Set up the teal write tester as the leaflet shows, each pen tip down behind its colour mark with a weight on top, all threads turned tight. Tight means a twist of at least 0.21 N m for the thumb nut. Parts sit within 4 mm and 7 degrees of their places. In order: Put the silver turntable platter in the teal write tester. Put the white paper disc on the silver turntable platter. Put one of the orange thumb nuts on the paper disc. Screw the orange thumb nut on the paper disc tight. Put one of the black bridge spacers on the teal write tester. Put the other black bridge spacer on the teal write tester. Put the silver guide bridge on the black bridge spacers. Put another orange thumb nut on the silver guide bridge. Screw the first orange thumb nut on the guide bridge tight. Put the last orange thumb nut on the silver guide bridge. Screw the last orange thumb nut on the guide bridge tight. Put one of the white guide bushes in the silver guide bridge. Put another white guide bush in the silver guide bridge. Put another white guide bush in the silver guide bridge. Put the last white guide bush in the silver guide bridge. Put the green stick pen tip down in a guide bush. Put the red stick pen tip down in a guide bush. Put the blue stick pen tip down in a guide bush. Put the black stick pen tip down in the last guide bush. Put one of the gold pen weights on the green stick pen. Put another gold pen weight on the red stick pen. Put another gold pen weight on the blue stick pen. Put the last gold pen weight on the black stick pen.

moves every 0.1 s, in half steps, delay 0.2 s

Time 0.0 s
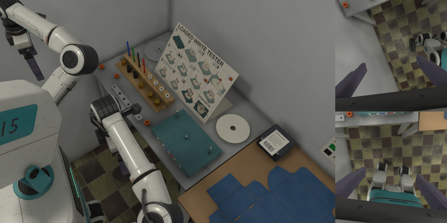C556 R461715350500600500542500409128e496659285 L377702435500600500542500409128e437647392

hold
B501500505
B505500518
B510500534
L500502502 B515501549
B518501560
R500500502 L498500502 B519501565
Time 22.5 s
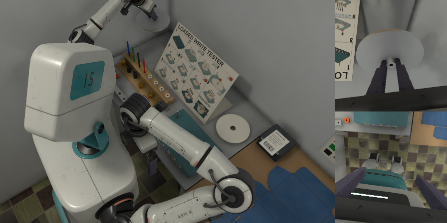C556 R480710347500600500553500416128e538655301 L485724539532585542421499562022e411701467

L526500393
L527500391
L529500392
L529500392
L529500392
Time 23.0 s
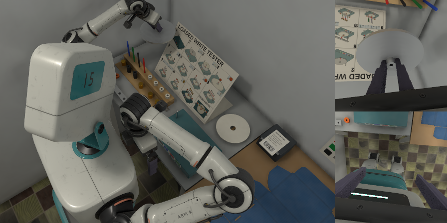C556 R480710347500600500553500415128e538655301 L491722511532584543421499562022e406703467

L529498392
L529498392
L531498392e541494499
L529500390e541474499
L529500390e541460499
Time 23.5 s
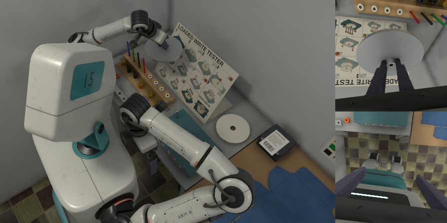C556 R480710347500600500553500415128e538655301 L499722482533585542421499562022e415703467

Re500500498 L529498392e546452494
L529498392e554446490
L527498391e557440484
L526498393e561436477
L526498393e562430469
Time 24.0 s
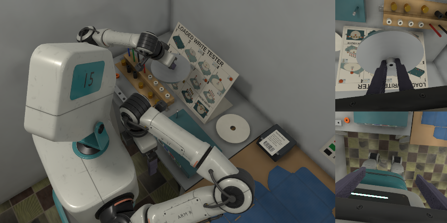C556 R480710347500600500553500415128e538655301 L507723453532585542421499562022e429690464

L528504394e564430461
L527520399e564438455
L527538408e568466454
L526558422e569502460
L524574432e565526466
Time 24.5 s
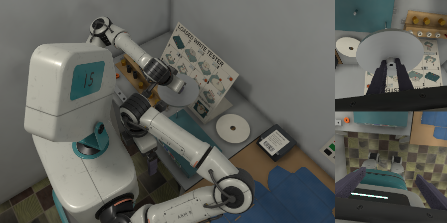C556 R480710347500600500553500415128e538655301 L514726425533585542421499562022e447674453

L522584441e561536467
L523586446e557540466
L522584448e554542463
L519578451e547544464
L512558464e533532471
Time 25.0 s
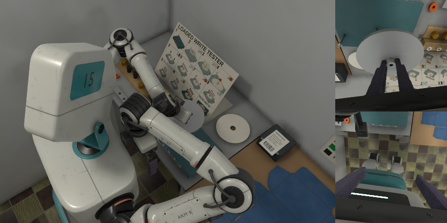C556 R480710347500600500553500416128e538655301 L521748407533585542421499562022e464684443

L507534479
L502512490
L501502496
hold
hold
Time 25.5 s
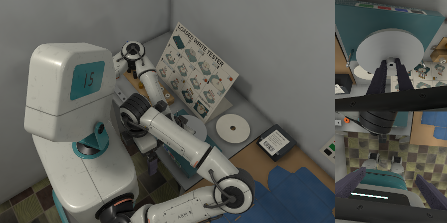C556 R480710347500600500553500416128e538655301 L524760401533585542422500562022e469689439

hold
hold
L498494500
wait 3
L500504500
L500510500
L500518500
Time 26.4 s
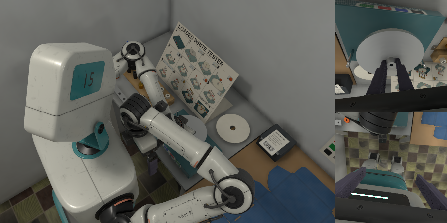C556 R480710347500600500553500415128e538655301 L524760401533585542422500562022e469689439

L500524500
L498532500
L498538500
L500540500
L498538500
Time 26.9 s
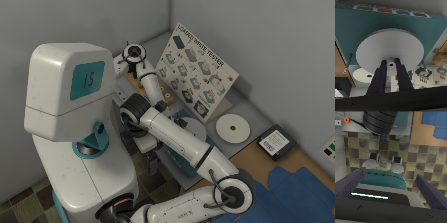C556 R480710347500600500553500415128e538655301 L524767401533585542422500562022e470694439

L500524500
L500512498
hold
hold
hold
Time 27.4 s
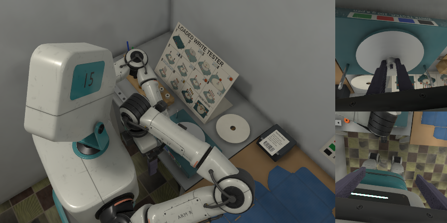C556 R480710347500600500553500415128e538655301 L524775401533585542422500562022e471698438

L500500500500500500518
hold
hold
hold
hold
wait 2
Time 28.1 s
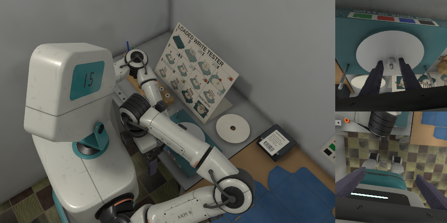C556 R480710347500600500553500416128e538655301 L524775401533585542422500562040e471698438

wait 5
L498490500
L498476500
L493452503498500502500
R502502500500500500497 L485432505495500505500e481454518
R511508507502502500500 L461424508488500509500
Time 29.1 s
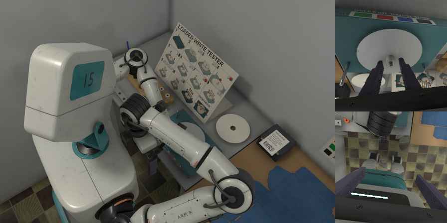C556 R480710347500600500553500415128e538655301 L523770401533585541422500562040e470695439

R524516512506504499488 L440422511482500514500
R544532522513508499500e522524468 L422432517480500518500
R560546532518512500490e529538455 L409446520480498518500
R574552537520514501500 L402458523480498518500
R579556541523514499490 L400462524479500520500
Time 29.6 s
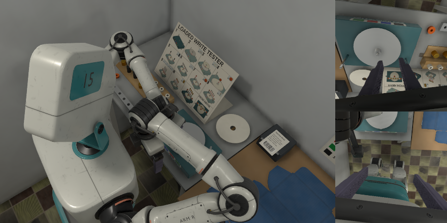C556 R489717352500600509548507413106e543661295 L506751404522594527422500562040e455685452

R579556541523514499500 L398464524479500520500
R579556541522514501490 L396466524480500518500
R579556541522514501500e514558446 L399472522480500518500
R579556541524514501491e508556446 L407480520482498516500
R579554541524514501500e505558450 L429488517487498513500
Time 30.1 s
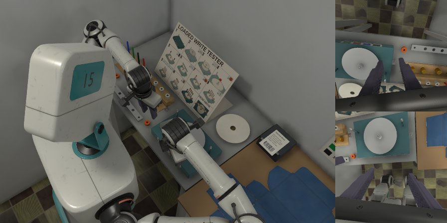C556 R511732363501596529536526411086e550679280 L478741410507599508422501562040e428685464

R581556541524514503490e502560457 L455496510491500510500
R583556541524514503500e498556463 L478502505
R581554541524514503490e496548464
R579554541523514505500
R581554541523514505490
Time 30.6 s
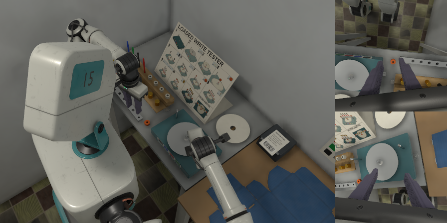C556 R532748374503588548524546415057e550694269 L467739413500600501422500562040e416686466

R581552541523512505500
R581552541523512505490
R581552541525512508500
R581552541525512508490
R581552541525512508500
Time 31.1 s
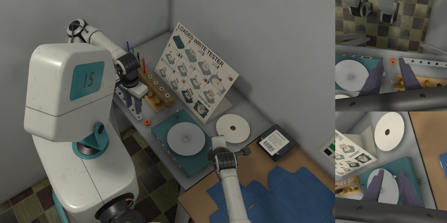C556 R554763384504576565511564424037e549707265 L468739413500600501422500562040e417687466

R581550541525512508492
R579548541523510509500
R572544537521510509496
R553532528517508506500
R533518518512504503500
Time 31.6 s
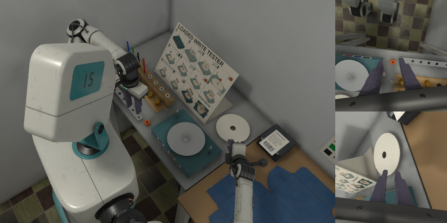C556 R575777394504562579499579438015e548720272 L468739413500600501422500562040e417687466

R516506510506502501500
hold
R502498502
hold
hold
R500504502
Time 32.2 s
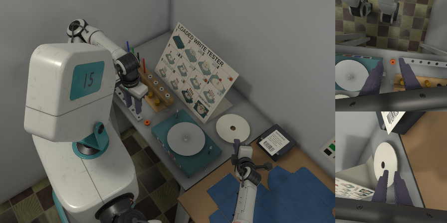C556 R579780397505557582496582443015e547724274 L468739413500600501422500562040e417687466

R497512503
R497524505
R498532510
R500528516
R499520520500502500500
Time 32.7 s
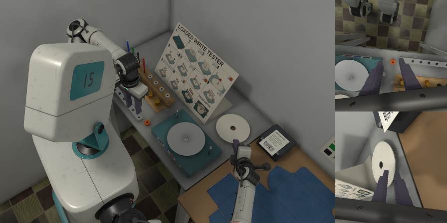C556 R579784398505557582496582443015e546727276 L468739413500600501422500562040e417687466

R501510523
R501502523500500498500
R502490519504500499500
R503482513508500500500
R503484507506500499500
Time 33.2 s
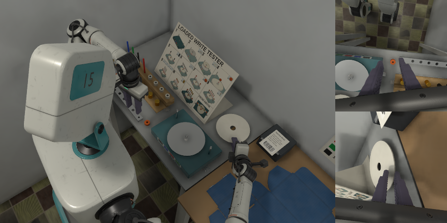C556 R579786404506556583496583444015e546729282 L468739413500600501422500562040e417687466

R499488504504500499500
hold
R500500500
hold
R500500500500500500485
hold
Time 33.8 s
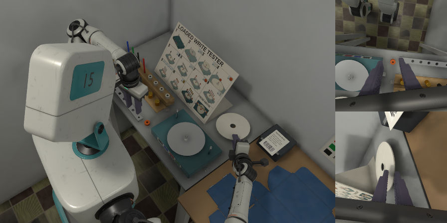C556 R579784405506553585497585447015e545730281 L468739413500600501422500562040e417687466

hold
R500500500
hold
hold
hold
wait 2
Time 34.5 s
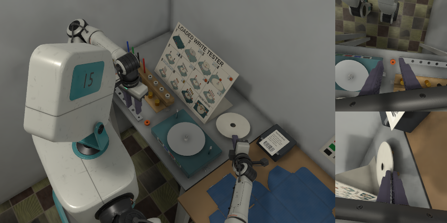C556 R579783405506552585497585448004e545730281 L468739413500600501422500562040e417687466

R500492500e506486501 L505494507498498500500
R500480502e510478500 L510488519498494500500
R501460504e513470499 L521478535500488500500
R500442508e515462499 L532470550502484500500
R501430506e515456497 L538462560500482500500
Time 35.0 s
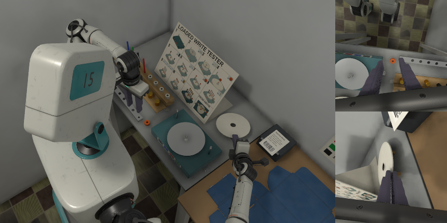C556 R579780405506552585497585448003e547726281 L469738416500600500420500560040e415686466

R495426503e512456491 L538460566500480500500
R484420490504498501500e508460473 L539460564502480500500
R467424472506494501500 L535466555502482500500e505474495
R451434452506492501500 L524474538502488498500e501474494
R439444443508492500500 L515484524500492498500e501486496
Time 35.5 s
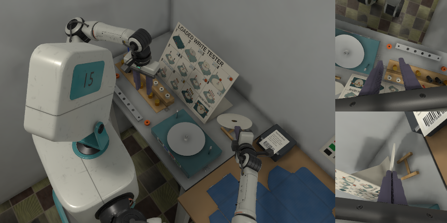C556 R577761405505552585497585448002e549715275 L479727432499600500410500544040e416682465

R427454444510492500500 L506494512
R417464450510490502500
R406482462508490502500 L500500500
R399500475508490500500
R400520481508490500500
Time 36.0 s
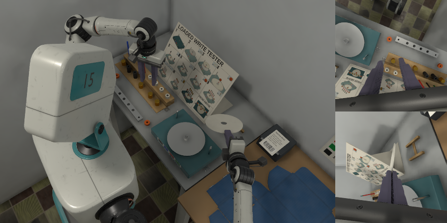C556 R558748390499546589500589454002e544711255 L482724437500600500408500540040e416681465

R404534480508492500500
R412542482508492502500
R422540484508492502500
R443532489
R465520492502496500500
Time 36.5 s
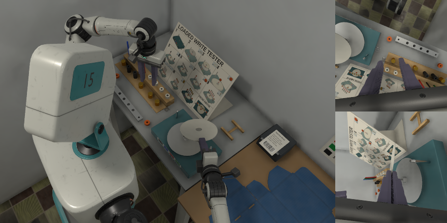C556 R532755384492539592503592461002e539717248 L482724437500600500408500540040e416681465

R482510496
hold
hold
hold
R500504500502500498500
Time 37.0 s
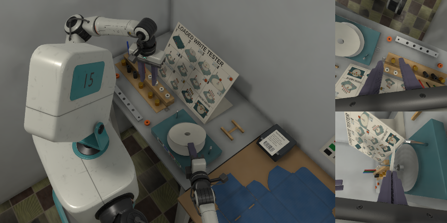C556 R525759383490538592504593462002e537720247 L482724437500600500408500540040e416681465

R498512500
R498522498
R500530498
R500534500
R500536500
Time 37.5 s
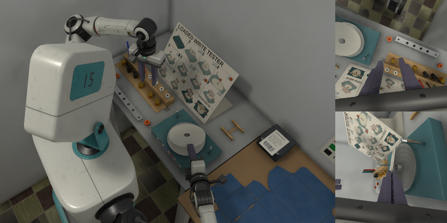C556 R525763383490537592504593463002e537722247 L482724437500600500408500540040e416681465

R500538498
R500536500
R500528500
R502516500
R500510500
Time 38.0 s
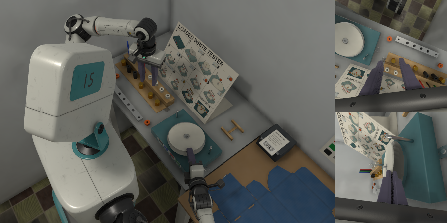C556 R525772383490536593504593464003e536726248 L482724437500600500408500540040e416681465

hold
hold
hold
R500500500498500502510
hold
hold
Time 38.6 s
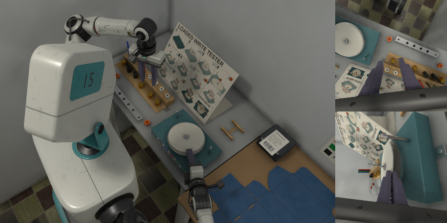C556 R525773383490536593504593464003e536726248 L482724437500600500408500540040e416681465

hold
R502500500498500498500
hold
R500500498
R499500496
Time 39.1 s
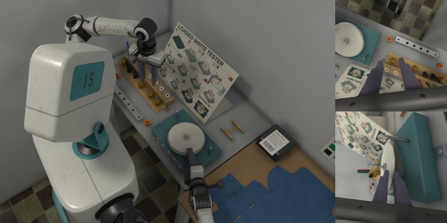C556 R525773383490537592505593463013e536726248 L482724437500600500408500540040e416681465

R501500488
R502500480
R503494476
R502486474
R503484476
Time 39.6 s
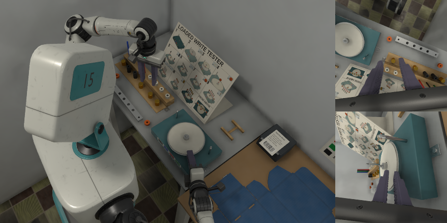C556 R526773379490537592505593463013e536722246 L482724437500600500408500540040e416681465

R502484482
R500488492
hold
hold
R500500500
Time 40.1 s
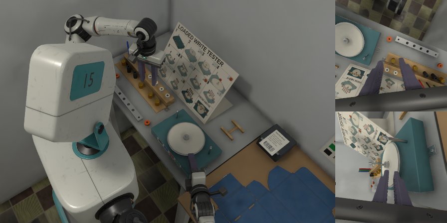C556 R526769375490537592504593463013e536716243 L482724437500600500408500540040e416681465

hold
hold
R499490496 L494508509
R499480494 L486516517500502502500
R504476491498500502500 L482522525
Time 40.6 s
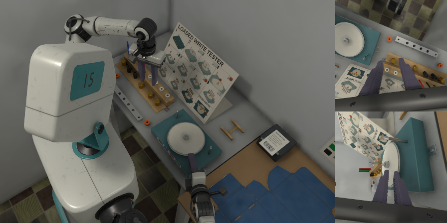C556 R526768374490537592505593463013e536715243 L482725438500600500408500540040e415681465

R509476488494500501500 L482522527498504502500
R511476486494500499500 L482524527498504502500
R509478486494500499500e511438505 L480524526498504502500
R511482488494500499500e508440508 L485518521e477510501
Re507466506 L491508510
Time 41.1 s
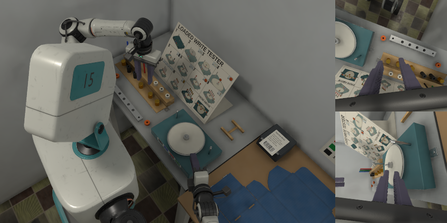C556 R528762371490541591505591459013e537702242 L476731445498600498410499543040e408685466

R500500498
Re503490505
Re506484510
R504500501500500500505e508478512 L500504502e500502500
R519496490490502500500e496490491 L488516518500502502500
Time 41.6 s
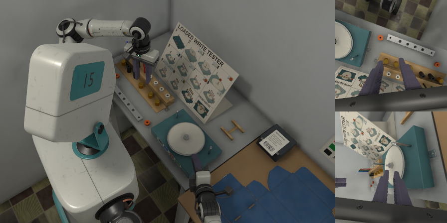C556 R529761370490543590505590458013e538698242 L475732446498600498410499543040e407686466

R532490477482500498500e478506470 L476530535498504502500
R532486468478498499508e478500470 L467538544496506501500
R543482463474498498500 L461546553495506503500
R557482458466500496503 L455556564495506503500
R560480452464500496500 L450560567495508503500
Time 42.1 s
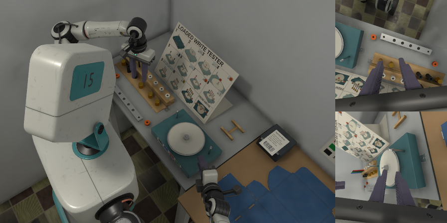C556 R537758363491557582506582443021e534696238 L469740455496600495412499547040e398691466

R559478450464500496503 L450560568495510503500
R561478450464500496500 L451560569495508505500
R561478450464500496503 L452560567497508505500
R561478450462500495500e518466529 L451560569497508503500
R561476448462500495503e519462533 L450558568496508501500
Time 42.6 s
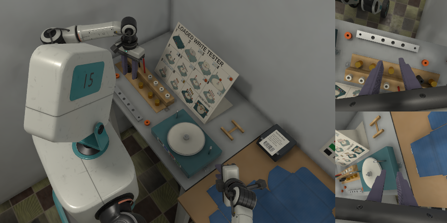C556 R554752350494581558509559419030e535690239 L455757474492599490416498553040e387696463

R561478448462500495500e518458537 L450558568495508503500
R561478448464500496504 L452560567495508503503
R563476449464500496500 L454558565495508503500
R561474448462500495500 L455552562497508503500
R559474450464500494500 L467540548498506502500
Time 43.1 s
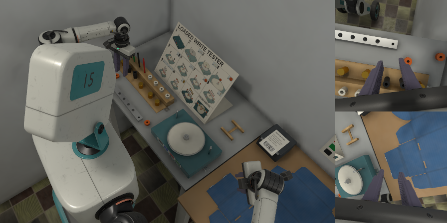C556 R570745336497596528511528405037e540680249 L441773492488598485420500560040e386699463

R556476451466500494503 L479526530500504500500
R544482461474500496500 L489512514500502500500
R526488475482500498500
R513494489 L500500500
R505498497
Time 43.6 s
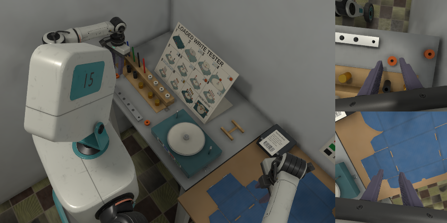C556 R583739324500600502512502401040e543674260 L436780500487598483422500562043e388700463

hold
R500500500
hold
L498508500
L496520499
L496534499
L496544499500502500500
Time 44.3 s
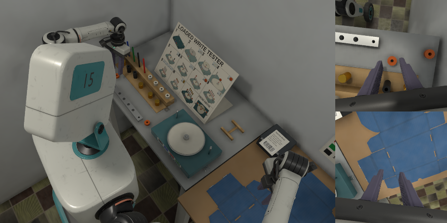C556 R584739324500600501512501401040e543674260 L436781500487598484422500562043e387701463

L498538500
L500524500
L500512500
hold
hold
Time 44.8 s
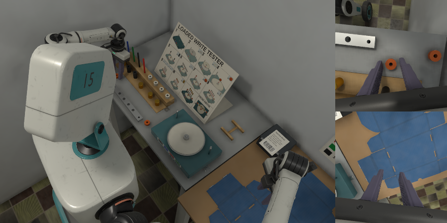C556 R584739324500600501512501401040e543674260 L435790499487598484422500563043e389703464

L500498500500500500460
L500498500500500500460
L500500500500500500460
hold
L500500500500500500463
hold
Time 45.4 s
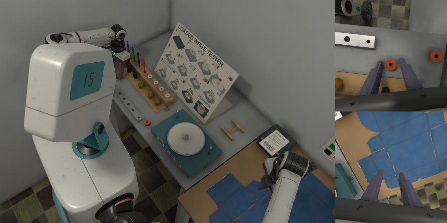C556 R584739324500600501512501401040e543674260 L435790499487598484422500563027e389703464

hold
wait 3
L500490500
L500474500
L502446498
L506426491
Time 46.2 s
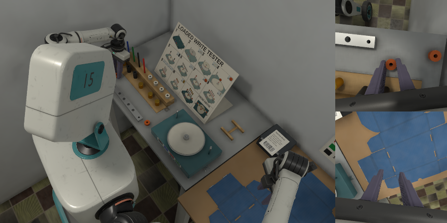C556 R584739324500600501512501401040e543674260 L435787500487598484422500563025e388702464

L528432467e492482500
L553450440e503484503
L566470425
L570482419
L572488418
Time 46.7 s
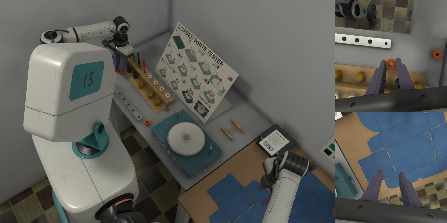C556 R584739324500600501512501401040e543674260 L445772488487598485422500563025e388698464

L572488418
L572488418
L572488420
L572488420e559494509
L572488418e564492508
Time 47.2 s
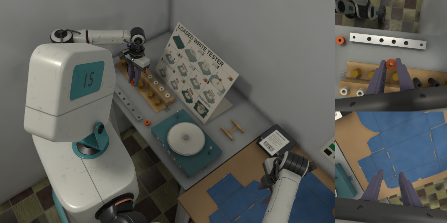C556 R584739324500600501512500401040e543674260 L465769466487598484422500563025e399699466

L572488420e569494501
L572488420e574494498
L572488420
L572488418
L572488418
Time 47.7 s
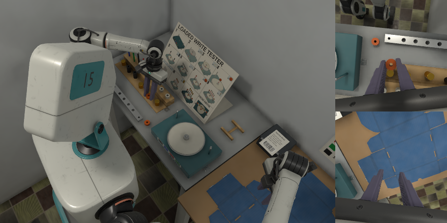C556 R584739324500600500512500401040e543674260 L484765444487598484422500563025e419697466

L572488420
L572488420
L572486420
L572486420
L572488420
